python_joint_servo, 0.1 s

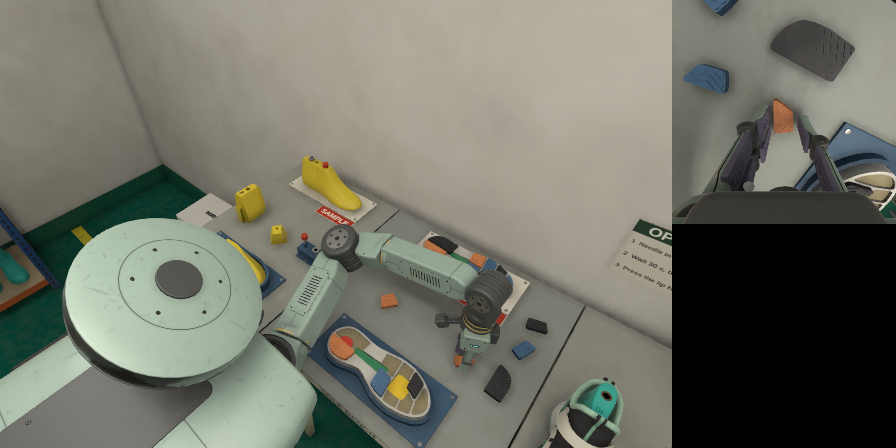R joints -19 105 71 105 70 103 152, 588 -269 31, 0 -1 -100, -89 -45 0, 34. Torso joints 477. Base. Camera 56 -383 916, 52 50 -69, 67 -74 -3
arm.servo_j([-0.332, 1.837, 1.238, 1.837, 1.216, 1.802, 2.656])
arm.gripper.move(0.034)
torso.move(0.477)
base.move(0.000, 0.000, 0.000)

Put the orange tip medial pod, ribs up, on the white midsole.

arm.servo_j([-0.331, 1.829, 1.249, 1.842, 1.224, 1.796, 2.655])
